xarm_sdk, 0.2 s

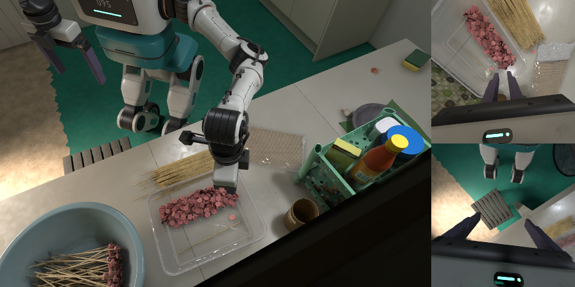R 372 25 218, 0 0 -100, 0 100 0, 128. L 521 532 122, -1 10 -100, -98 -19 -1, 24. Camera 772 582 757, -48 -18 -86, -32 95 -1
right.set_servo_cartesian([371.7, 24.5, 218.0, 180.0, -0.1, -180.0])
right.set_gripper_position(850)
left.set_servo_cartesian([520.8, 532.5, 121.7, -179.4, 5.6, -79.1])
left.set_gripper_position(156)

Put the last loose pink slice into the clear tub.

right.set_servo_cartesian([371.6, 24.6, 218.1, 180.0, 0.0, -180.0])
left.set_servo_cartesian([481.8, 516.9, 120.7, -179.8, 3.8, -70.1])
